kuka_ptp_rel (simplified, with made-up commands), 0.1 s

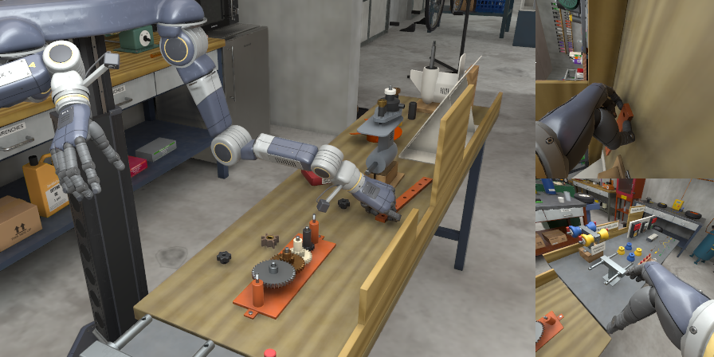R joints 60 91 -73 133 52 -102 122, 443 -220 325, 40 24 -88, 64 -77 8, 96, tips 15 -12 123, 21 106 124, 4 106 125, -13 107 122, -28 104 102. L joints 32 26 -20 65 -25 -49 -7, 564 477 2, -8 61 -79, -99 -13 0, 13, tips 17 -27 107, 17 -66 108, 6 -44 65, -10 -41 57, -22 -41 52. Torso joints 594. Base. Camera 1270 -583 735, -66 60 -44, 68 73 -2

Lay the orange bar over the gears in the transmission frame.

L: PTP_REL {A1 -2.03, A2 -0.51, A3 -0.46, A4 0.74, A5 -1.52, A6 -1.67, A7 2.48}
L: GRIP(0.0)
